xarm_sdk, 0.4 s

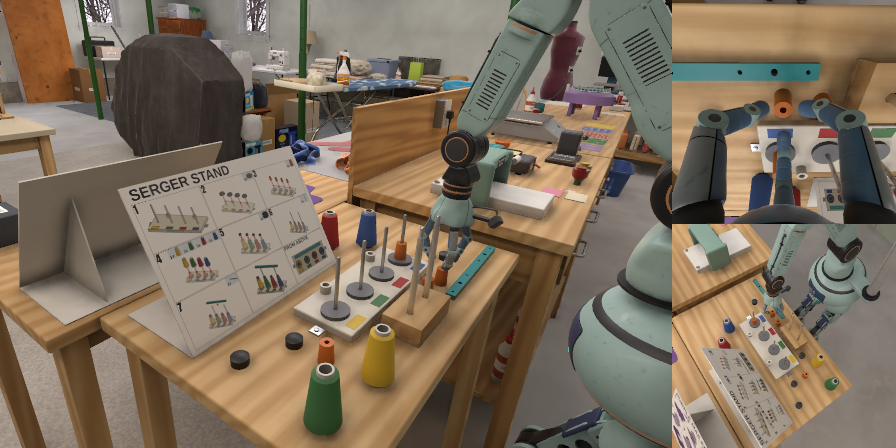R 348 -1 66, 0 1 -100, 44 90 1, 38, tips 0 -27 146, 23 13 147, -23 13 146. Camera 38 811 505, 55 -73 -41, -78 -62 5
arm.set_servo_cartesian([348.4, -0.6, 65.6, 179.3, -0.2, 153.7])
arm.set_gripper_position(227)
arm.move_thumb(0.0, -27.2, 146.5)
arm.move_index(23.5, 13.2, 146.6)
arm.move_middle(-23.3, 13.3, 146.4)

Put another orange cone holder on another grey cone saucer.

arm.set_servo_cartesian([349.1, -1.7, 37.8, 179.7, 0.0, 153.7])
arm.set_gripper_position(179)
arm.move_thumb(0.0, -21.2, 146.5)
arm.move_index(18.5, 10.2, 146.6)
arm.move_middle(-18.3, 10.3, 146.4)
